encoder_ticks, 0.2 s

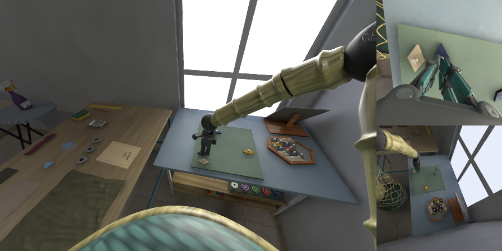R joints 123 -2 45 108 120 41 -16, 592 153 41, 0 0 -100, 99 15 0, 10. Torso joints 613. Camera 125 37 669, 67 33 -67, 45 -89 0
3445,2020,2559,3277,3409,2518,1867,10,613

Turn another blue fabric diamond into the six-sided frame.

3445,2020,2559,3277,3409,2518,1867,0,613
